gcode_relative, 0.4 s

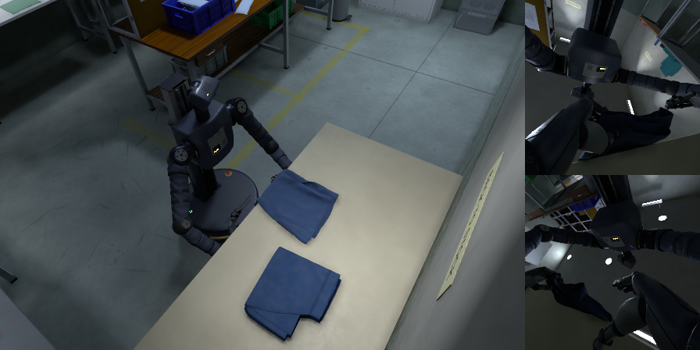R 453 -209 668, 41 75 52, -89 19 42, 96, tips 15 -11 123, 21 103 125, 3 104 125, -13 105 122, -28 103 103. L 466 29 692, 18 -82 55, 95 0 -31, 0, tips 15 -45 121, 19 -61 126, 3 -59 126, -13 -53 122, -27 -54 109. Base. Camera 1153 -858 2147, -42 48 -77, 80 59 -7

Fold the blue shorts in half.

T1 G91 G1 X0.1 Y0.0 Z0.8
T2 G91 G1 X0.1 Y-0.2 Z0.8 A0.0 B0.0 C0.0 S0.0
